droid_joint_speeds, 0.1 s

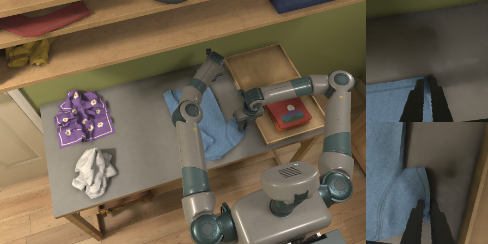R joints 99 35 -100 119 -86 79 -99, 513 -120 814, 0 5 -100, 3 -100 -5, 13. L joints 97 -5 -111 43 99 -73 50, 816 -36 816, 25 4 -97, 4 -100 -4, 13. Torso joints 554. Base. Camera -106 368 2191, 47 -14 -87, -30 -95 -1

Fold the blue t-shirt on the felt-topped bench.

[0.00, 0.00, 0.00, 0.00, 0.00, 0.00, 0.00, 0.89, 0.00, 0.00, 0.00, 0.00, 0.00, 0.00, 0.00, 0.90, 0.000, 0.000, 0.000, 0.00]
